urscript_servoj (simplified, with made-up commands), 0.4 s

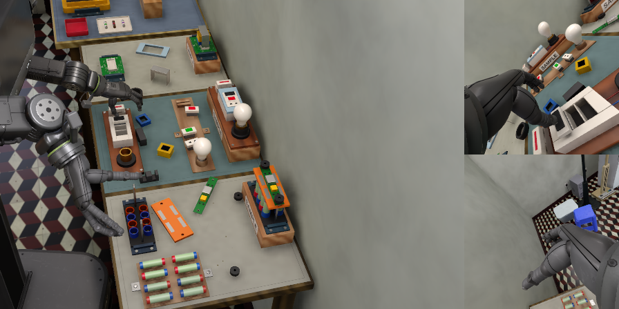R joints 23 127 -19 141 -121 64 15, 424 -430 529, 92 0 -39, -19 -88 -44, 81, tips 13 -10 103, 18 89 104, 3 90 105, -11 90 102, -24 88 86. L joints -44 11 6 124 -15 -34 33, 303 301 88, 24 10 -97, -93 -25 -26, 59, tips 13 -3 104, 20 -75 105, 5 -75 105, -8 -34 52, -18 -33 47. Torso joints 884. Base. Camera 565 -1099 1339, 3 70 -71, 100 2 6
right: servoj([0.4019, 2.2245, -0.3322, 2.4528, -2.1075, 1.1161, 0.2692])
right: rq_move(0)
right: set_thumb([0.013, -0.010, 0.103])
right: set_index([0.018, 0.089, 0.104])
right: set_middle([0.003, 0.090, 0.105])
right: set_ring([-0.011, 0.090, 0.102])
right: set_little([-0.024, 0.088, 0.086])
left: servoj([-0.7626, 0.2003, 0.1017, 2.1680, -0.2598, -0.5848, 0.5739])
left: rq_move(69)
left: set_thumb([0.013, -0.003, 0.104])
left: set_index([0.020, -0.075, 0.105])
left: set_middle([0.005, -0.075, 0.105])
left: set_ring([-0.008, -0.034, 0.052])
left: set_little([-0.018, -0.033, 0.047])
set_torso([0.884])
set_base([0.000, 0.000, 0.0000])

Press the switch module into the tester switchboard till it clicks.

right: servoj([0.3901, 2.2222, -0.3181, 2.4504, -2.1048, 1.1220, 0.2709])
left: servoj([-0.7351, 0.2050, 0.0787, 2.0717, -0.3588, -0.5021, 0.6710])
left: set_ring([-0.008, -0.034, 0.055])
left: set_little([-0.018, -0.033, 0.048])
set_base([0.000, 0.000, -0.0001])
